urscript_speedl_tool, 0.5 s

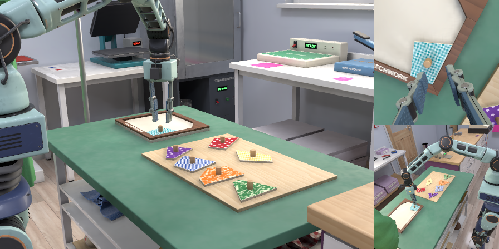R -97 400 1502, -2 100 1, 95 2 -32, 35. Base. Camera 477, -1 28 96, 100 4 0

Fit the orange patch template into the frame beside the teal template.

speedl(in_tool([-0.177, 0.155, -0.018, -0.02, 0.01, -0.60]), a=5)
rq_move(191)
set_base([0.000, 0.000, 0.000])
